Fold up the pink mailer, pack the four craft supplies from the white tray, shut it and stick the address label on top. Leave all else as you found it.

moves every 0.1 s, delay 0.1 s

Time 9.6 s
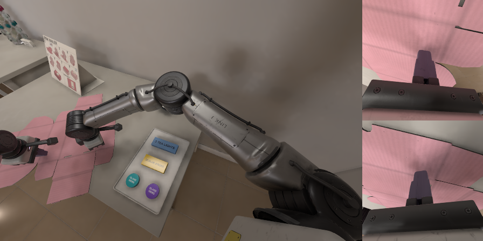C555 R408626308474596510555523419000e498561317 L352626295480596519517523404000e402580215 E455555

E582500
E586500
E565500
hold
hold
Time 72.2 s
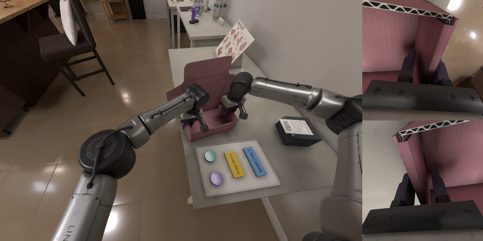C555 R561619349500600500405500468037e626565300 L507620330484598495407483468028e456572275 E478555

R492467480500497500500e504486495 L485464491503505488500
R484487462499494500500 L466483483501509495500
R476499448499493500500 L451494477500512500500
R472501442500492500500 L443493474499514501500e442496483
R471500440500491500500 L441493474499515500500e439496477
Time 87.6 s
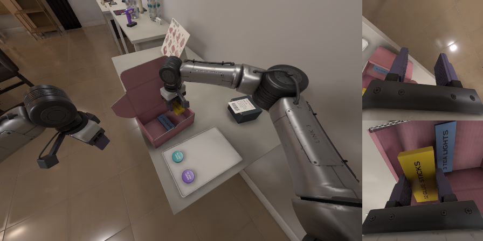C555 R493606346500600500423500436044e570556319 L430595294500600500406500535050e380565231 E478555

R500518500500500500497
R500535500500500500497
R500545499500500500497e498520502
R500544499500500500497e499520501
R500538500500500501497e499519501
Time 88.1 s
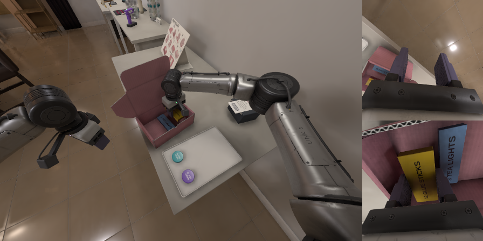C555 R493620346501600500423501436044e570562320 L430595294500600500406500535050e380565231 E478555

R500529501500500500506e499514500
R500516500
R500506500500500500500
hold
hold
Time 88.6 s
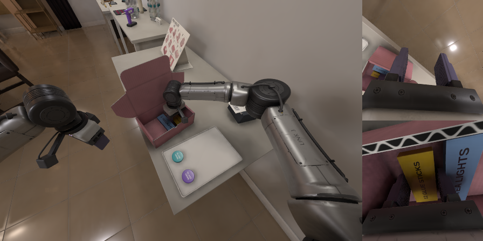C555 R493630346500600500423500436050e569568320 L430594294500600500406500535050e380565231 E478555

hold
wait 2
R500481500
R500461500
R500445499500499500500
R500444495500496500500e505470497
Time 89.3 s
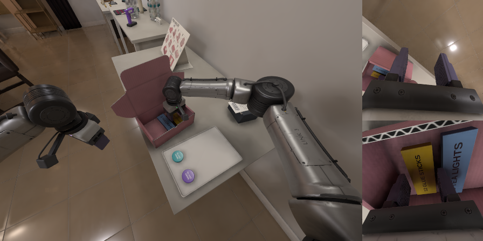C555 R493622346500600500423500436050e570565320 L430594294500600500406500535050e380565231 E478555

R501456479500484500500
R503474461500471500520
R504491450500463500500
R504499447500460500500
R504503447499460499500e508499499
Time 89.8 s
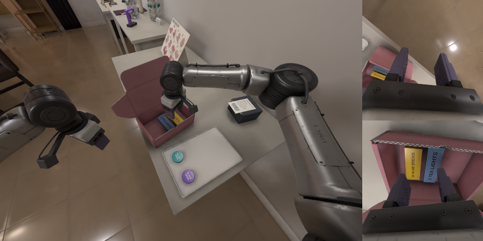C555 R494604333500600501450500413050e575555319 L430595294500600500406500535050e380565231 E478555

R503503446499460499500e504497499
R503503446499459500500
R503505446499460500500
R504514450500462500500
R503523456500467500500
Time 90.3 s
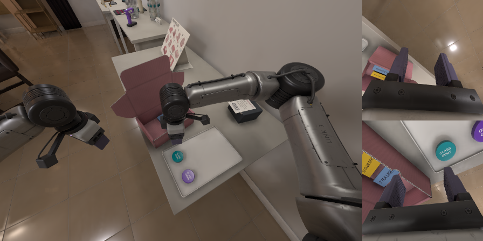C555 R496605305500600500519500402070e577555319 L430594294500600500406500535050e380565231 E478555

R501533472499479500500
R500536488499491500500e493518502
R500526498
R501510500
hold
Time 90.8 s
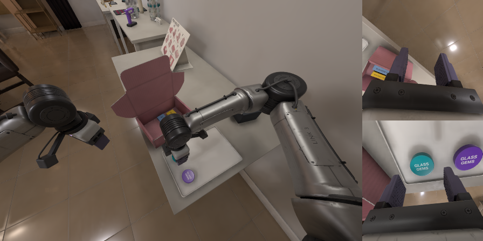C555 R497619293500600500550500413070e574562320 L430594294500600500406500535050e380565231 E478555

hold
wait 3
R500499500
hold
hold
hold
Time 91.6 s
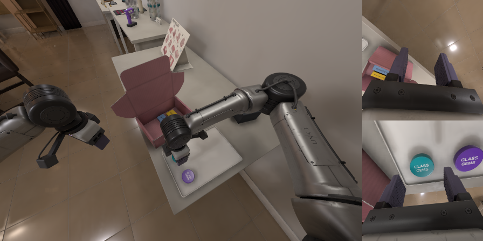C555 R497619293500600500549500413070e574562320 L430594294500600500406500535050e380565231 E478555

R500500501500512500500
R500500501500525500500
R500500501500535500500
R501500500500539500500
R501500500500541500500
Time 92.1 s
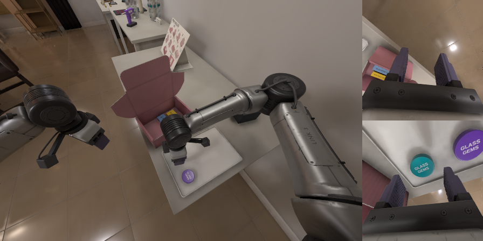C555 R497619293500600500515500401070e574563320 L430594294500600500406500535050e380565231 E478555

R501500500500541500500e501498500
R500500501500541500500
R500500501500541500500
R501500501500540500500
R501501500500540500500e501499500
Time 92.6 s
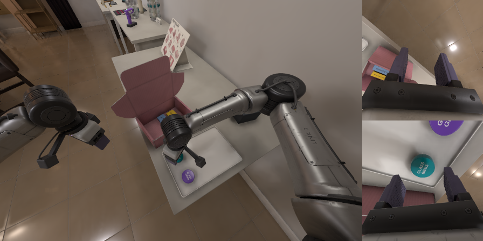C555 R498619293500600500445500417070e574563320 L430595294500600500406500535050e380565231 E478555

R501509500500534500500
R500517500500526500500
R500524500500515500500
R500525500500506500495
R500516500
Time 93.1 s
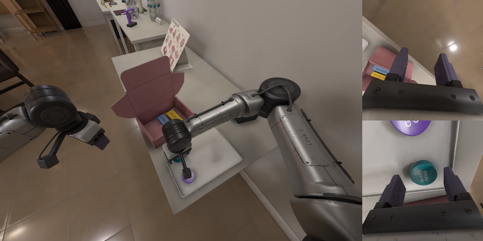C555 R498627294500600500413500451070e574567320 L430595294500600500406500535050e380565231 E478555

R500506500
hold
R500500500500500500495
hold
R500500500500500500495
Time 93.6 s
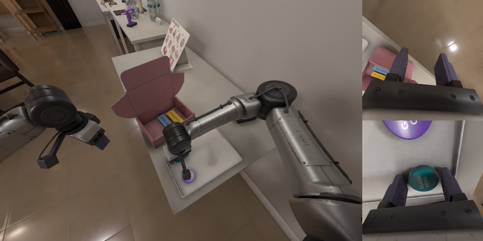C555 R498630294500600500413500451062e574569320 L430595294500600500406500535050e380565231 E478555

hold
R501500500500500500495
hold
R500500500500500500495
hold
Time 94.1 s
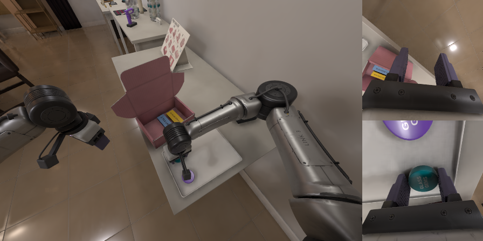C555 R498630294500600500413500451049e574569320 L430595294500600500406500535050e380565231 E478555

R500500500500499500495
hold
R500497500500500500495
R500481500
R499462501e502476499
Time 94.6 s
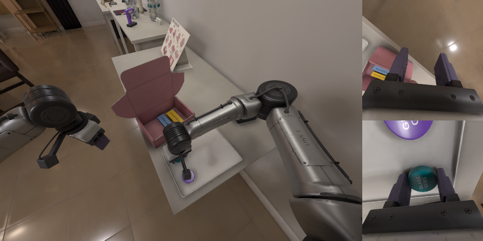C555 R498629294500600500413500450048e574569320 L430595294500600500406500535050e380565231 E478555

R498447503e503466498
R495445507500499500500e501466497
R484457521500497500500
R472475536499495500500
R464491545499494500500
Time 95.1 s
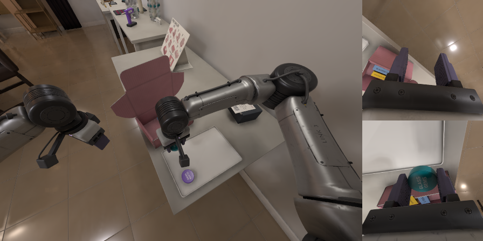C555 R494605299500600500415500448048e574555319 L430594294500600500406500535050e380565231 E478555

R461499548500494500500
R462504549501494500500
R463505548501494500500e464504498
R468505542501494500500
R473504535501495500500
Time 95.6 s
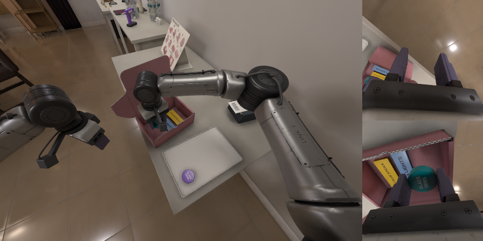C555 R474604323501600499421500439048e558557319 L430594294500600500406500535050e380565231 E478555

R484503521501497501500
R494502508
hold
hold
hold
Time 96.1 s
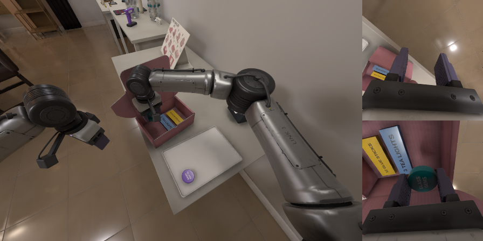C555 R469605331500600500423500436048e550558318 L430594294500600500406500535050e380565231 E478555

hold
hold
R499500500
R499500500
hold
hold
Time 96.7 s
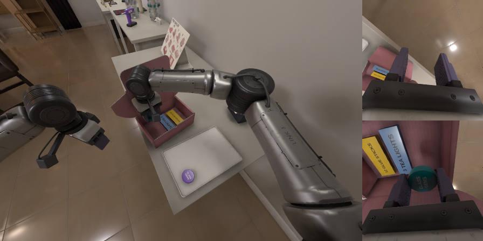C555 R469605331500600500423500436048e549558318 L430594294500600500406500535050e380565231 E478555

R500518500
R500536500
R501547500e500521501
R500544499e497521501
R500538500e499520500
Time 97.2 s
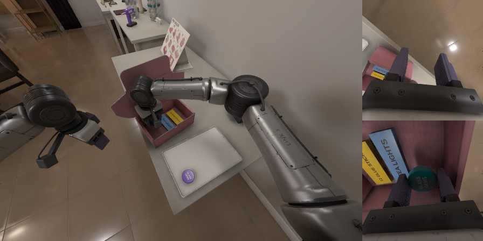C555 R469616331500600500423500436048e549564318 L430594294500600500406500535050e380564231 E478555

R500528500501500500510
R500517501501500500507
R500505500
hold
hold
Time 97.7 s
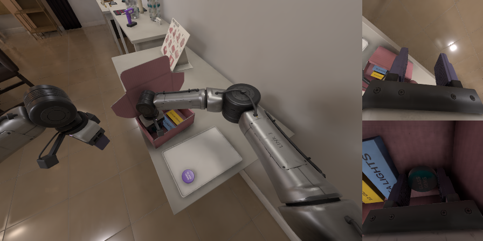C555 R469630331500600500423500436048e548571318 L430595294500600500406500535050e380565231 E478555

R500500500
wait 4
R501499500
hold
hold
hold
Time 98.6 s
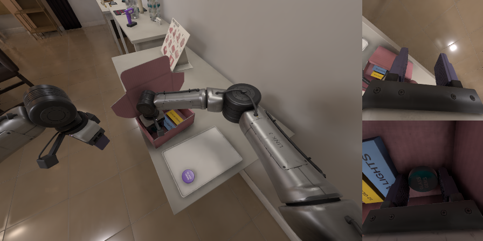C555 R469630330500600500423500436055e549571318 L430595294500600500406500535050e380565231 E478555

R500479500
R500457500
R502441498500498500500e503468500
R506442492499493500500e509466499
R517458474500482500500
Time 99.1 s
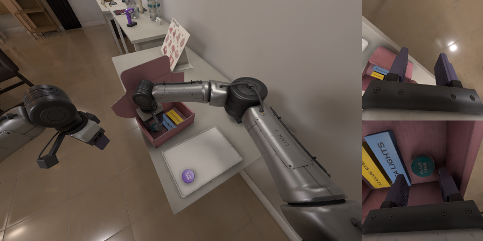C555 R469615330500600500424500436055e550564318 L430595294500600500406500535050e380565231 E478555

R529480457500471499515
R536495446500463499500
R538501443499461500500
R538503444499461500500e532501501
R538504444499461499500e527499500
